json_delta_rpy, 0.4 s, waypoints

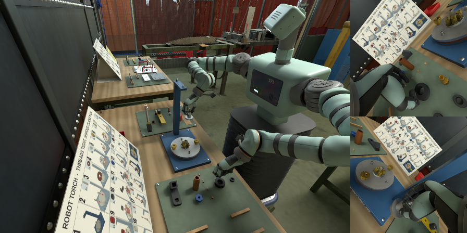R 449 -136 140, 1 0 -100, 99 11 1, 14, tips 12 23 104, 20 51 105, 5 50 105. L 450 232 58, 0 0 -100, -100 -1 0, 12, tips 15 -22 90, 14 -57 92, 5 -36 62. Base. Camera 781 569 624, -28 -79 -55, -95 32 1

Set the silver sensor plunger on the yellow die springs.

{"right": {"position": {"x": 15.8, "y": 92.1, "z": -2.0}, "rotation": {"roll": 0.1, "pitch": 0.1, "yaw": 0.2}, "grip": 0.01, "thumb": {"thumb_x": 1.1, "thumb_y": 17.4, "thumb_z": -5.2}, "index": {"index_x": -1.1, "index_y": -8.0, "index_z": -3.2}, "middle": {"middle_x": -0.3, "middle_y": -8.8, "middle_z": -4.4}}, "left": {"position": {"x": 0.1, "y": 0.2, "z": 0.2}, "rotation": {"roll": 0.2, "pitch": 0.1, "yaw": 0.1}, "thumb": {"thumb_x": 0.1, "thumb_y": -0.1, "thumb_z": 0.0}, "index": {"index_x": 0.0, "index_y": 0.1, "index_z": -0.1}, "middle": {"middle_x": 0.0, "middle_y": -0.1, "middle_z": 0.2}}, "base": {"forward": 0.1, "left": -0.2, "turn_left": 0.0}}
